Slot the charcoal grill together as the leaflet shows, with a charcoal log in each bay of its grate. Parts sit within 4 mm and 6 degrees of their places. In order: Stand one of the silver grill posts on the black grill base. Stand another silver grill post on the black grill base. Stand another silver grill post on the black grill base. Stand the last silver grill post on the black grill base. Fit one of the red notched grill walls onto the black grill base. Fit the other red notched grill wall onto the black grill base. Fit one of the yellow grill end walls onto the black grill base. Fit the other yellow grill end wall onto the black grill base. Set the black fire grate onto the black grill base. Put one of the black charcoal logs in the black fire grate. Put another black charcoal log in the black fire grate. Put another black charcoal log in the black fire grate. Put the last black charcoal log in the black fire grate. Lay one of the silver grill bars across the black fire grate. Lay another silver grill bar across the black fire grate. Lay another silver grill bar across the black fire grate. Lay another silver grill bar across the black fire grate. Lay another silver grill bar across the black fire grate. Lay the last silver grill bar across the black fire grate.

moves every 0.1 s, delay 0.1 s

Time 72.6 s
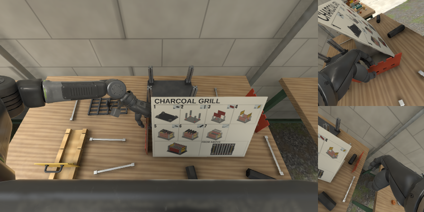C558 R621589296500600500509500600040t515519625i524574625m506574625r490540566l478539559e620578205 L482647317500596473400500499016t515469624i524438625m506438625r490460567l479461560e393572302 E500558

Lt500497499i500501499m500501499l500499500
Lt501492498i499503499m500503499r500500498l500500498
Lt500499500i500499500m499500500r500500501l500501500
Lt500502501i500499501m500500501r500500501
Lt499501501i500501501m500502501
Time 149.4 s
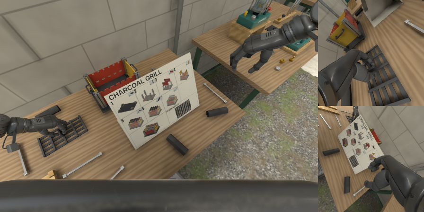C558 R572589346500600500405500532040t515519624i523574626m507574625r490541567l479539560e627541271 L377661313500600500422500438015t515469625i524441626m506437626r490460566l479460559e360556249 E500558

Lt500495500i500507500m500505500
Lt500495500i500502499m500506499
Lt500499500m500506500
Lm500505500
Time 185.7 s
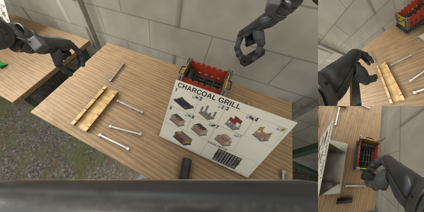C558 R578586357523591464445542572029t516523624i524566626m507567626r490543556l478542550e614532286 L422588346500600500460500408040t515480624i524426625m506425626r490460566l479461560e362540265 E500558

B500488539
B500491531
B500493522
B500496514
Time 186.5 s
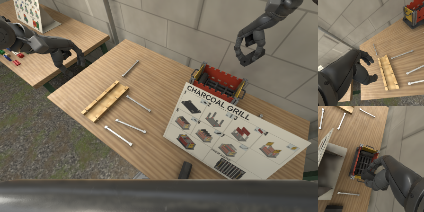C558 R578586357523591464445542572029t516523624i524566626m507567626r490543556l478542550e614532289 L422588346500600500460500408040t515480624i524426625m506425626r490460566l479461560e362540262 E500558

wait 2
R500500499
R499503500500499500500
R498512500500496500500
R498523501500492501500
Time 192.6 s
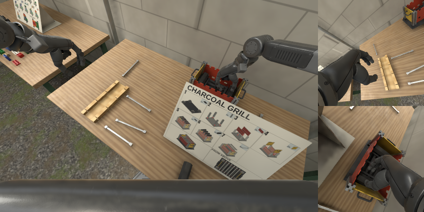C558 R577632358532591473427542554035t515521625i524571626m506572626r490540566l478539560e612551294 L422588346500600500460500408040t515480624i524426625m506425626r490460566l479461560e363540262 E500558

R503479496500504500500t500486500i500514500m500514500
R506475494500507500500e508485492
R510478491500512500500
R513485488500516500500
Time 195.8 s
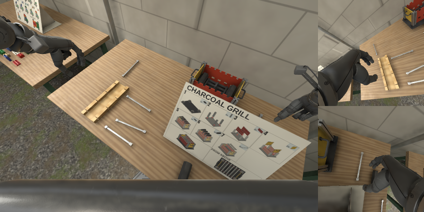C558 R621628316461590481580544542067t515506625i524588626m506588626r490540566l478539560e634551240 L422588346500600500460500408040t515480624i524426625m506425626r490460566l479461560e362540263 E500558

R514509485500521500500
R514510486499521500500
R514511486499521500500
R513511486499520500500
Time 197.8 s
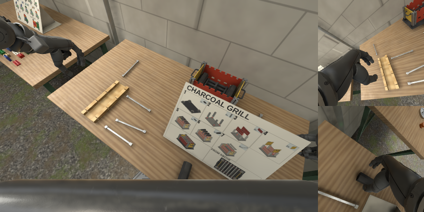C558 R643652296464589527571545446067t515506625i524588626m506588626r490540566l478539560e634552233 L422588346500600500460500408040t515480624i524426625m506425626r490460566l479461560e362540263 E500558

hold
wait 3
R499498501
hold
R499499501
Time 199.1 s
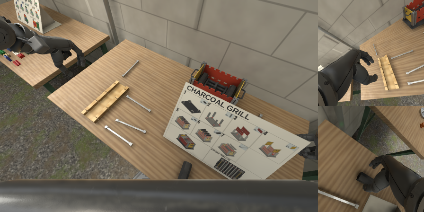C558 R642653296464589527571545446063t515508625i524586626m506585626r490540566l478539560e634552234 L422588346500600500460500408040t515480624i524426625m506425626r490460566l479461560e362540263 E500558

R491519508t500504500i500497500m500494500
R491521508t500504500i500497500
R491518507i500496500m500494500
R494511504t500503500i500496500m500494500
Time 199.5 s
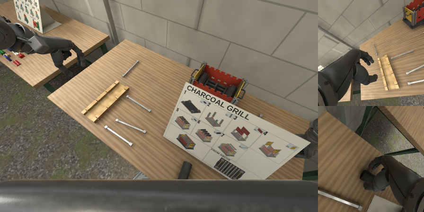C558 R639660299464589527571545446053t515513625i524583626m506579626r490540566l478539560e634552241 L422588346500600500460500408040t515480624i524426625m506425626r490460566l479461560e362540263 E500558

R496505502t500504500i500496500m500494500
Ri500495500m500494500
R499501501t500504500i500495500m500494500
Rt500504500i500494500m500494500
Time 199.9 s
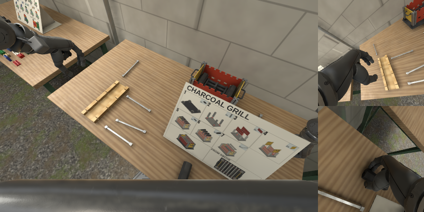C558 R638662300464589527571545446042t515517625i524577626m506571626r490540566l478539560e634553245 L422588346500600500460500408040t515480624i524426625m506425626r490460566l479461560e362540263 E500558

Rt500504500i500494500m500494500
R499499500t500505500i500494500m500493500
Rt500502500i500494500m500498499
Rt500500499i500494500
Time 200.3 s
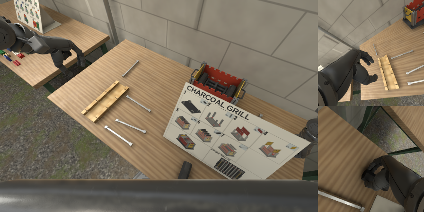C558 R638663300464589527571545446033t515520625i524569626m506566627r490540566l478539560e633553245 L422588346500600500460500408040t515480624i524426625m506425626r490460566l479461560e362540263 E500558

Ri500494500
hold
Rt500509499i500497499m500496499l501500499
Rt501517498i499495498m500493498r500500497l501500497
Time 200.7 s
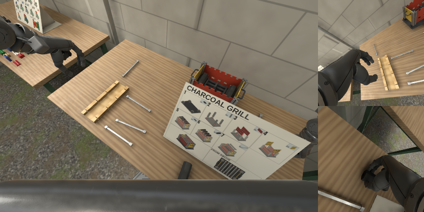C558 R638663300464589527571545446032t515518624i524565626m506566625r490540566l478539560e633553245 L422588346500600500460500408040t515480624i524426625m506425626r490460566l479461560e362540263 E500558

Rt501522496i499493497m500491497
Rt501519496i498491497r500500497
Rt501519496m499490496r500500497l501501497
hold
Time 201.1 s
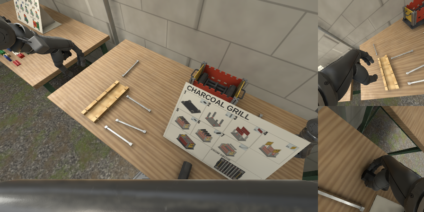C558 R638662300464589527571545446029t515522624i524565626m507566625r490540563l479539557e633553245 L422588346500600500460500408040t515480624i524426625m506425626r490460566l479461560e362540263 E500558

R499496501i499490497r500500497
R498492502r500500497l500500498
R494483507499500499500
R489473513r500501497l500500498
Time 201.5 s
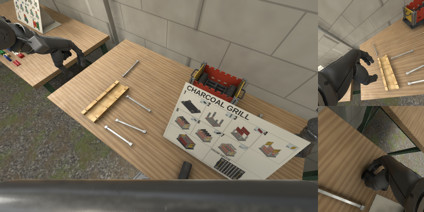C558 R637661300464589527571545446029t515521625i524565625m506566625r490540559l479540554e633553244 L422588346500600500460500408040t515480624i524426625m506425626r490460566l479461560e362540263 E500558

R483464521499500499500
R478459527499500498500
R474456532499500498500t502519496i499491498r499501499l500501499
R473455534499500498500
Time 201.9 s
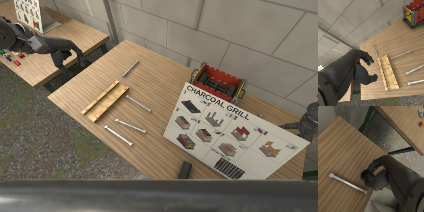C558 R631647309467591526572542446028t515522625i524565625m506564625r490541557l479540552e634552243 L422588346500600500460500408040t515480624i524426625m506425626r490460566l479461560e362540263 E500558

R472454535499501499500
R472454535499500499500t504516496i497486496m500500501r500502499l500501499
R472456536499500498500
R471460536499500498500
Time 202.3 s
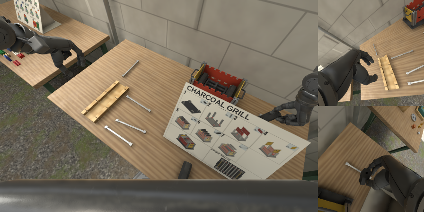C558 R620629322469592525573540445022t514525624i524568626m506558623r490543556l478541551e633550251 L422588346500600500460500408040t515480624i524426625m506425626r490460566l479461560e362540263 E500558

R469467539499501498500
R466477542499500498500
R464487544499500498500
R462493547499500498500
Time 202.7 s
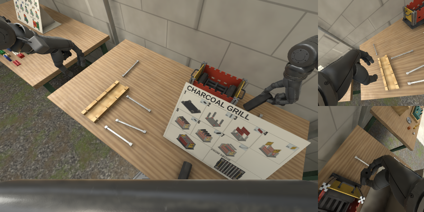C558 R608618338472593523574537444023t514525624i524568626m506559624r490543556l478542551e629547267 L422588346500600500460500408040t515480624i524426625m506425626r490460566l479461560e362540263 E500558

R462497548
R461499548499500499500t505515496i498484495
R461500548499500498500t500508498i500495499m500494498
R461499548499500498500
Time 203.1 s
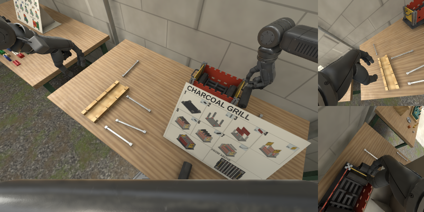C558 R593617357474594522575534443001t518539621i522553622m506559624r490543556l478542551e617547288 L422588346500600500460500408040t515480624i524426625m506425626r490460566l479461560e362540262 E500558

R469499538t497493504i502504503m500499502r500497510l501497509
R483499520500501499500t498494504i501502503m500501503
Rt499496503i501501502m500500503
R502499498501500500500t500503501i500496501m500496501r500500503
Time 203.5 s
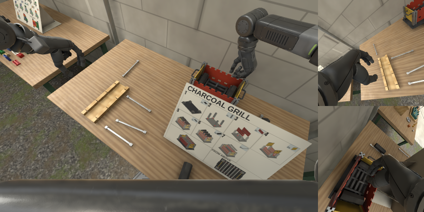C558 R583617369476595520575532442006t515535624i524556625m506556625r490540564l479538558e603549302 L422589346500600500460500408040t515480624i524426625m506425626r490460566l479461560e363540262 E500558

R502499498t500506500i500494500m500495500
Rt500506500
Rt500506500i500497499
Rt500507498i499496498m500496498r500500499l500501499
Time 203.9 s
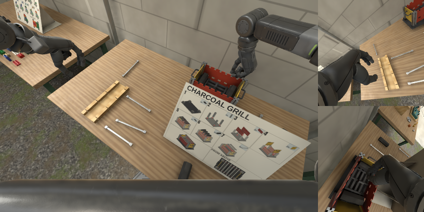C558 R583617369475595521575532442000t515540625i524551626m506551626r490540566l479539559e603549302 L422588346500600500460500408040t515480624i524426625m506425626r490460566l479461560e362540262 E500558

Rt501512495i498494497m500494497r500500497l500501498
Rt501507497i499496498m500496498l501500497
Rt500503499i500498500m500498500r500500497l501500497
R504499496t500501500i500500501m500501500
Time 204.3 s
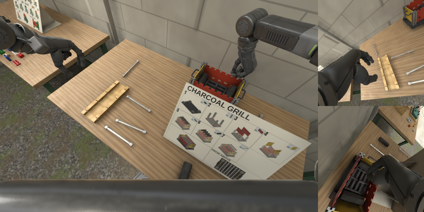C558 R583617369475595521575532442000t515542624i524550625m506550625r490540563l479539557e603549302 L422588346500600500460500408040t515480624i524426625m506425626r490460566l479461560e363540262 E500558

R510501490t500489502i501512502m500513502r500500501l500500501
R520504482501500501500t500472501i502527501m501528501r500500502
R531507473501499502500t500466500i501537500m500530500
R540509466501499502500i500525498r500500502l500500502
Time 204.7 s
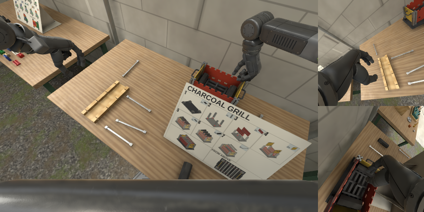C558 R588618364475594522575533443027t515525626i525566628m507569627r490540564l479539557e607549299 L422588346500600500460500408040t515480624i524426625m506425626r490460566l479461560e363540262 E500558

R544510462501499502500i498515498m499514499r500500502
R546512460501499502500
R546514460501499502500i499502499l500500501
R545516460501499502500e525500456
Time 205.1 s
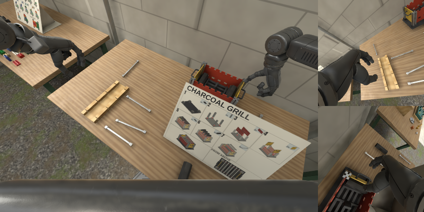C558 R605623350472593523575536444066t515506625i524588626m506587626r490540566l479539559e620550283 L422588346500600500460500408040t515480624i524426625m506425626r490460566l479461560e362540262 E500558

R545517460501499502500
R545517461501499502500
R545518460501499502500
R545519461501499502500
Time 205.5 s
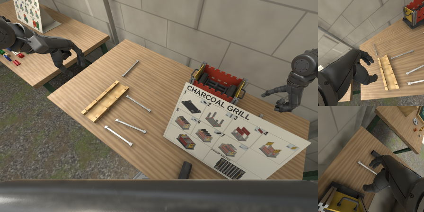C558 R623630335469592524575539446067t515506625i524587625m506588626r490540566l479539560e629551266 L422588346500600500460500408040t515480624i524426625m506425626r490460566l479461560e362540263 E500558

R544521461501498502500
R543522463501498502500
R542523464501499502500
R538524466501500502500
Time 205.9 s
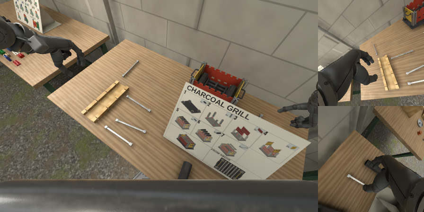C558 R640639320465591524574542448067t515506625i524587625m506588626r490540566l479539560e633552251 L422588346500600500460500408040t515480624i524426625m506425626r490460566l479461560e362540263 E500558

R532524472501500501500
R524523479501499501500
R514519488
R505514495
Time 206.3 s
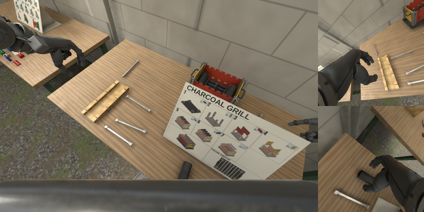C558 R652648310463589525574545450067t515506625i524587625m506588626r490540566l479539560e633552246 L422588346500600500460500408040t515480624i524426625m506425626r490460566l479461560e362540263 E500558

R501508499
hold
R499500500
hold
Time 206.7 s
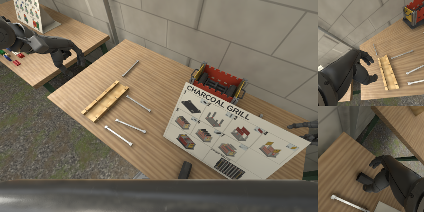C558 R653652309463589525574545450067t515506625i524587625m506588626r490540566l479539560e633553247 L422588346500600500460500408040t515480624i524426625m506425626r490460566l479461560e362540263 E500558

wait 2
R498502501t500504500i500495500m500495500
R496506503t500505500
R493514505i500495500m500495500
R490519506t500504500i500495500m500495500
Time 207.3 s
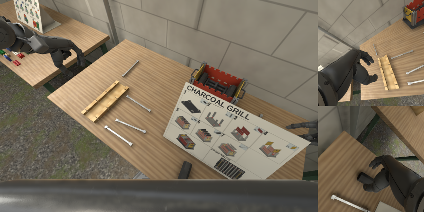C558 R652654310463589525574545450059t515510625i524583625m506584626r490540566l479539560e633553248 L422588346500600500460500408040t515480624i524426625m506425626r490460566l479461560e362540263 E500558

R489520506t500504500i500495500m500495500
R490517506t500504500i500495500m500495500
R493511504t500504500i500495500m500494500
R496505502t500504500i500495500m500494500
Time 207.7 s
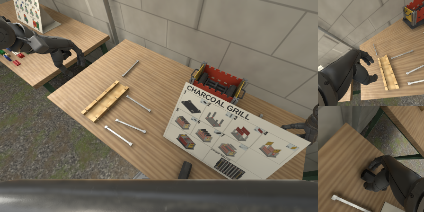C558 R648661312463589525574545450049t515514625i524577625m506578626r490540566l479539560e632556253 L422588346500600500460500408040t515480624i524426625m506425626r490460566l479461560e362540263 E500558

Rt500504500i500495500m500494500
R500500500t500504500i500495500m500494500
Rt500505500i500495500m500494500
Rt500505500i500495500m500494500
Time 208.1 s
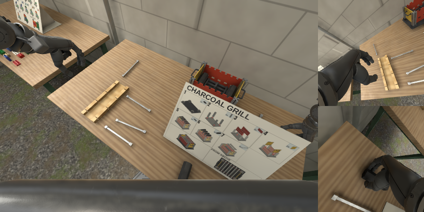C558 R648662312463589525574545450037t515519625i524571625m506570626r490540566l479539560e632557255 L422588346500600500460500408040t515480624i524426625m506425626r490460566l479461560e362540263 E500558

R499499500t500505500i500495500m500494500
Rt500501500i500495500m500499499
Rt500502500i500499500m500498499
Rt500509498i500498499m500495498r500500499l500500499
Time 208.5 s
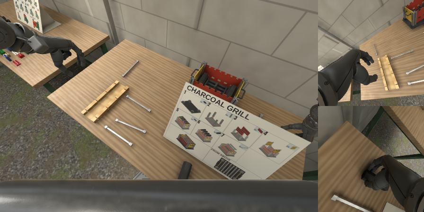C558 R648662312463589525574545450032t515520625i524567626m506567626r490540566l479539560e632557255 L422588346500600500460500408040t515480624i524426625m506425626r490460566l479461560e362540263 E500558

Rt501516496i499495498m500492497r500500497l501500497
Rt502520495i499492498m500490497
Rr500500497l501501497
Ri499491498r500500497l501501497
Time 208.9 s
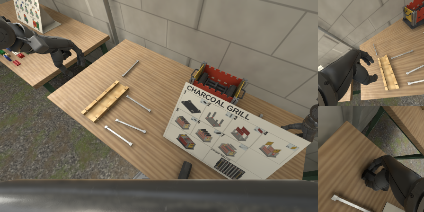C558 R648662312463589525574545450029t515523624i524567625m506567626r490540563l479539557e632557255 L422588346500600500460500408040t515480624i524426625m506425626r490460566l479461560e362540263 E500558

Rt501518496
Rr500500497l500500498
hold
R499497500r500501497l500500498
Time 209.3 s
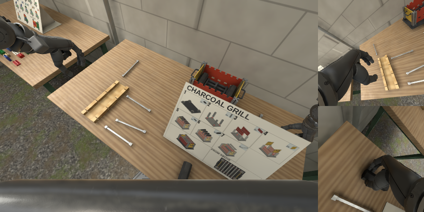C558 R648662312463589525574545450029t516522624i524566625m506566626r490540560l479540554e632557255 L422588346500600500460500408040t515480624i524426625m506425626r490460566l479461560e362540263 E500558

R498493501
R495485504500501499500
R490476509i499492498r499501498l500501499
R483467516499500499500
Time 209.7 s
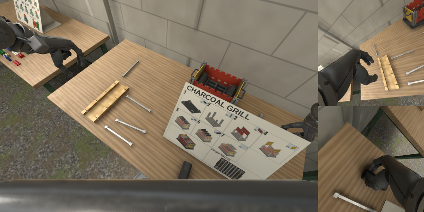C558 R647659313464590525574544449029t515523624i524566625m506567626r490541558l479540552e632556254 L422588346500600500460500408040t515480624i524426625m506425626r490460566l479461560e362540263 E500558

R476460521499500499500e501491501
R470455526499500498500m499490496r500501499l500501499e500491506
R468454528499501498500e499491511
R467454530498500498500
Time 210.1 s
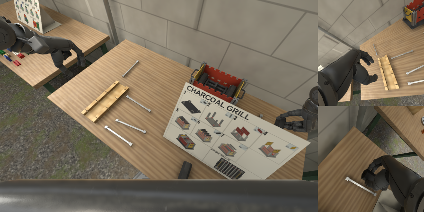C558 R637644322466591524575542448029t515523624i524566625m506567626r490542556l478541551e632553253 L422588346500600500460500408040t515480624i524426625m506425626r490460566l479461560e362540263 E500558

R468454530
R467456530499500499500
R466458531499501498500
R463465533498501498500
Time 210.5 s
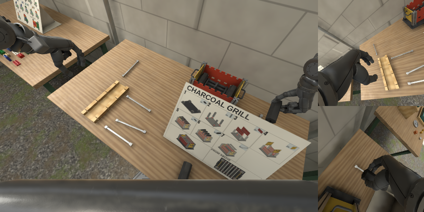C558 R625626334468592523575539447029t515523624i524566625m506567626r490542556l478542551e631550260 L422588346500600500460500408040t515480624i524426625m506425626r490460566l479461560e362540263 E500558

R461474535498500498500
R458484537
R456491540499500498500
R455497540499501498500
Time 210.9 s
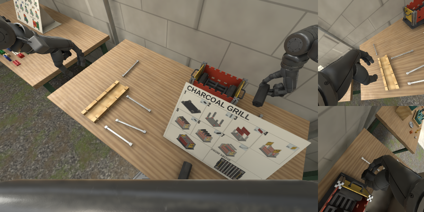C558 R610617348471593521576536446029t515523624i524566625m506567626r490542556l478542551e625548275 L422588346500600500460500408040t515480624i524426625m506425626r490460566l479461560e362540262 E500558

R454498542499501498500e464498550
R454499541e460498548
R454499542499500498500
R456501539499500498500
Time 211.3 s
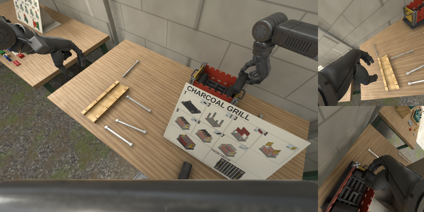C558 R592617364474594520577533445029t515523624i524566625m506567626r490542556l478542551e612548294 L422589346500600500460500408040t515480624i524426625m506425626r490460566l479461560e362541262 E500558

R459503536
R466508530500500499500
R476516522500500499500
R486520512
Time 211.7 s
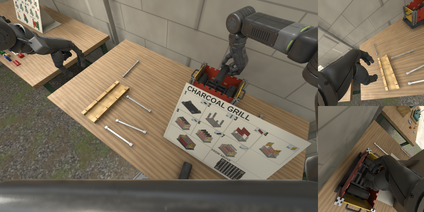C558 R577620378476595518577530444029t515523624i524566625m506567626r490542556l478542551e593551309 L422589346500600500460500408040t515480624i524426625m506425626r490460566l479461560e363540262 E500558

R493521505
R498516502
R500510500
hold
